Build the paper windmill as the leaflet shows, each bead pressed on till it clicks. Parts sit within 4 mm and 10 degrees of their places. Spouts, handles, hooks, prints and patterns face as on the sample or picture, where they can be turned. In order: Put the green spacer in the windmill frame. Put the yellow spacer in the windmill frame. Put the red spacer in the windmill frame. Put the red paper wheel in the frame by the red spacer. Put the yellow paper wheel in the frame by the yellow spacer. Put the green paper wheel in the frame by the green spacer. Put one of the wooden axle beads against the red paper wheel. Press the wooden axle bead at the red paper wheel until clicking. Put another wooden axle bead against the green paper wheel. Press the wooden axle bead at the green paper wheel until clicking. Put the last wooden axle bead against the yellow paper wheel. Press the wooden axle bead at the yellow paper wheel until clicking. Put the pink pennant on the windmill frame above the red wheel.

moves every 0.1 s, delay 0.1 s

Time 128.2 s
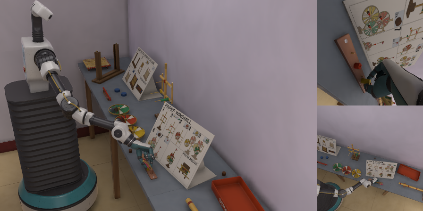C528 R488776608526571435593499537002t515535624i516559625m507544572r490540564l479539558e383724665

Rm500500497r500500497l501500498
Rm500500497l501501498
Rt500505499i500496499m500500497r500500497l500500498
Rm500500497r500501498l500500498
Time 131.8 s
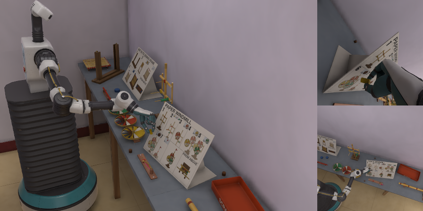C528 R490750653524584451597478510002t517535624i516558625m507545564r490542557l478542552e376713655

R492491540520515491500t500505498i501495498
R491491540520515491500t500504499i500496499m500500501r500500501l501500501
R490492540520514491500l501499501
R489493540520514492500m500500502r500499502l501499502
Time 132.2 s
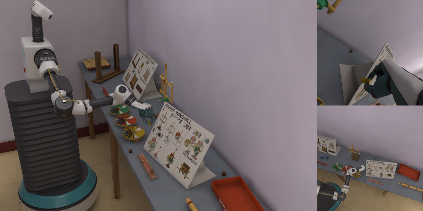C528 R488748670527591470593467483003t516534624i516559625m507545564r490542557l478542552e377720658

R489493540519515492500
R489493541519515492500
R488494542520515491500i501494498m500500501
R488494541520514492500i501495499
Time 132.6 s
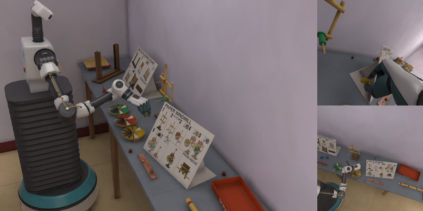C528 R484746687535593489582464455003t516534624i516559625m507545565r490542559l479541553e377734668

R487494541520514492500
R487494542520514492500
R487495543520514492500
R487496544520514492500
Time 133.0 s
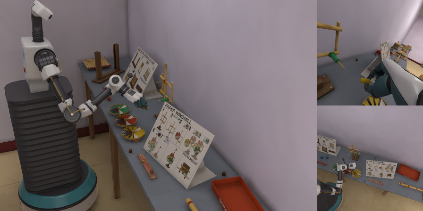C528 R480744705545589508566472431003t516534624i516559626m507544566r490542559l479541553e378748686

R487496544519514492500
R487496544519514493500
R489496546520514493500
R492496547519513493500
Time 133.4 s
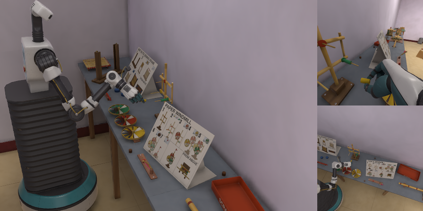C528 R476742723558579520548487413003t516534624i516559626m507544566r490542559l479541553e377758712

R498497544514509494500
R506497537508506496500
R512497524
R514498514
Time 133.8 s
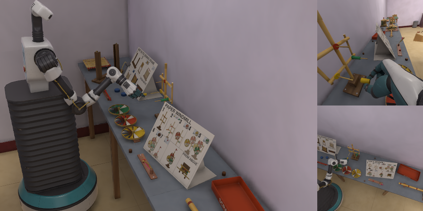C528 R477741740566571525536499407003t516534624i516559626m507544566r490542559l479541553e375759736

R509498505
R503498502501500500500
hold
hold
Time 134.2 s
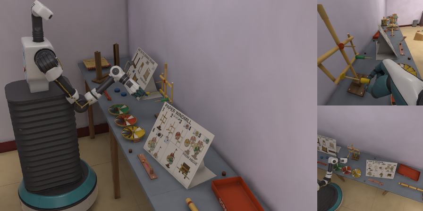C528 R480741742566570526536500407003t516534624i516559626m507544566r490542559l479541553e377757740

hold
hold
hold
R499499499
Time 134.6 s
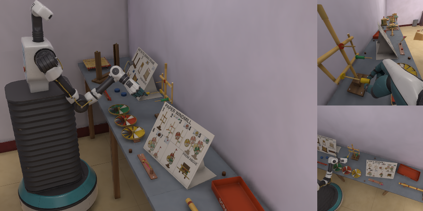C528 R480741742566570526536500407003t516534624i516559626m507544566r490542559l479541553e377757740

R499500499
hold
hold
hold
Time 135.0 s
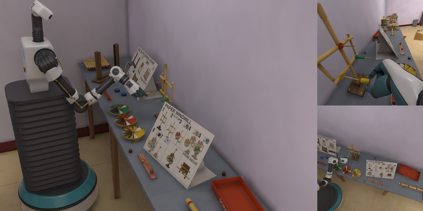C528 R480742741566570526536500407003t516534624i516559626m507544566r490542559l479541553e377757739

hold
hold
hold
hold
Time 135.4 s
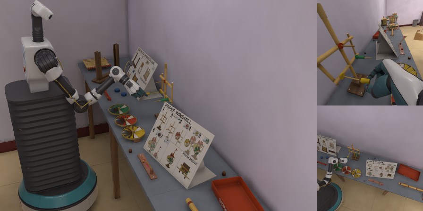C528 R480742741566570526536500407003t516534624i516559626m507544566r490542559l479541553e377757739

hold
hold
hold
R500498501t499504499i500495498
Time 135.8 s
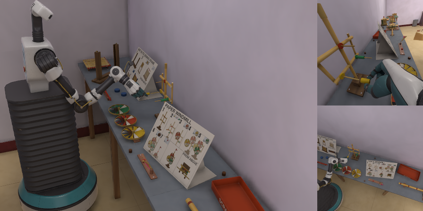C528 R480742741566570526536500407003t516534624i516559626m507544566r490542559l479541553e377757739

R502498503499502500500
R503499504
R503499504
R503498502
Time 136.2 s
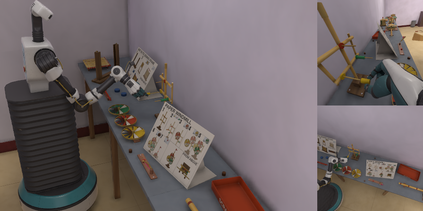C528 R482742742566571524535500406003t515534624i516558625m507545566r490542559l479541553e378757741

R503498502
R503498502
R503498502
R502498502
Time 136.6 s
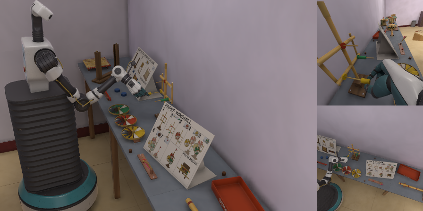C528 R483742743566571524535500406003t515534624i516558625m507545566r490542559l479541553e379756741

Rt501505499
hold
hold
R502498502
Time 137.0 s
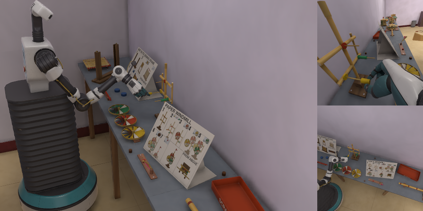C528 R484742743566571524535500406003t515534624i516558625m507545566r490542559l479541553e380756741

R507498504
R515498507
R521498509
R523498511
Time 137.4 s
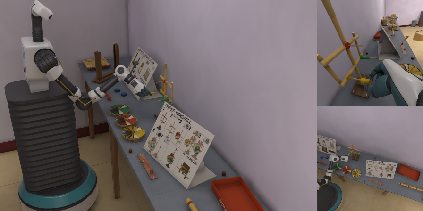C528 R489742745566571524535500406003t515534624i516558625m507545566r490542559l479541553e382754742

R522498510
R517498508
R512497506t501504499i500497499
R505497503t500501500i500499500
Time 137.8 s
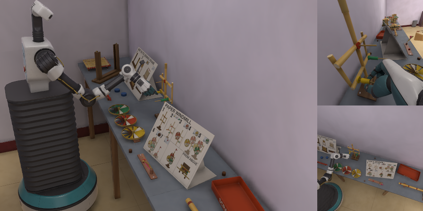C528 R497742748566571524535500406003t515534624i516559625m507545566r490542559l479541553e388749744

Rt500499500i500501500
Rt500497500i500503500
Rt500495500i500505500
Rt500492500i499509500m500500502r500499503l500499502
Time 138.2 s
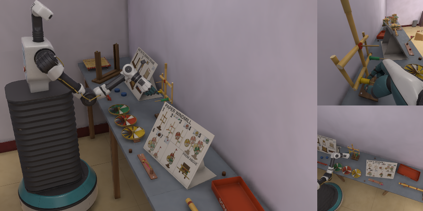C528 R498742749566571524535500406006t515532625i516561625m507545566r490542559l479541553e390748745

Rt500494500i499507500m499501504r500498503l501498503
Rm499499506r500498504
Ri500501500r500499503l500499503
Rm500499504
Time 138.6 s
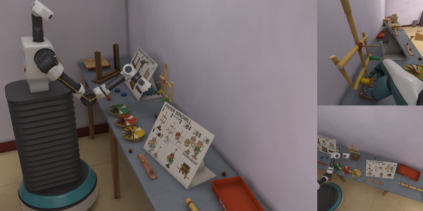C528 R498742749566571524535500406016t515526625i515569625m506544571r490540562l479539556e389748745

Rr500500502l500500502
R499498501m500500502r500500502
Rl500500501
Rr500501501l500501501
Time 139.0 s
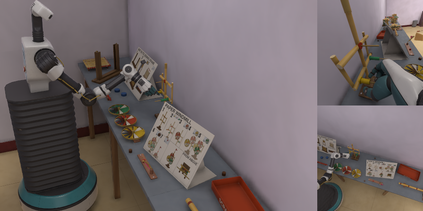C528 R498742749566571524535500406016t515525625i515569625m506543574r490539565l479539558e389748745

Rr500501501
hold
hold
Rr500500501
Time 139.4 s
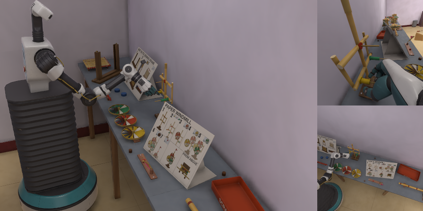C528 R498742749566571524535500406016t515525625i515569625m506543574r490540566l479539559e390748745

R496499499
R490499496r499500501
R480498493
R471498489
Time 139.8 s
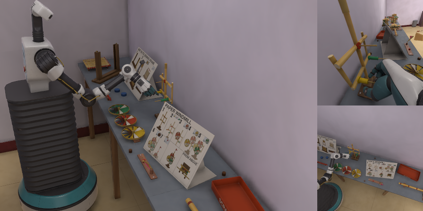C528 R496742748566571524535500406016t515525625i515569625m506543574r490540566l479539559e389749744

R465498486
R464499482r501500500
R467499474497499503500
R473501461493496506500
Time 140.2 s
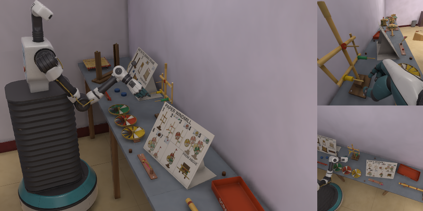C528 R483742741566571524535500406016t515525625i515569625m506543574r490540567l478539559e380756741

R481501452488492509500
R489502448485490512500
R495502447483489514500
R498503448482489515500
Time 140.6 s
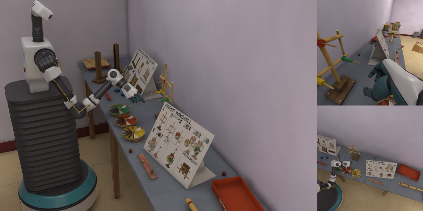C528 R475744722553583518546490412016t515525625i515569625m506543574r490540567l479539559e378758720

R500503448481488514500
R502503449482488514500
R503504448482489514500
R504505448482489514500
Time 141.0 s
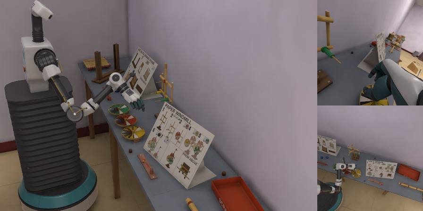C528 R475746700533594503563480425016t515525625i515569625m506543574r490540567l479539559e380750692

R504506449482488514500
R505506449482488514500
R506506450483489513500
R506507449482489513500
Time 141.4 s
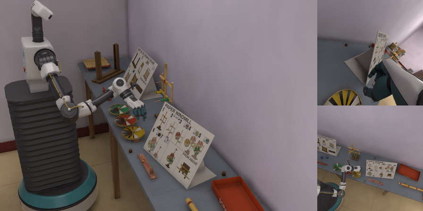C528 R476750678515597483578478442016t515525625i515569625m506543574r490540567l479539559e379736672

R506509450482489513500
R506510451482488514500
R507511451482488514500
R507512451482489513500
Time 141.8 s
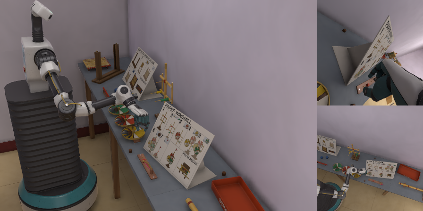C528 R479754656500592461590483460016t515525625i515569625m506543574r490540567l479539559e379727664

R507516452483489513500
R506519452482488513500
R506523455483489512500
R505529460487491510500
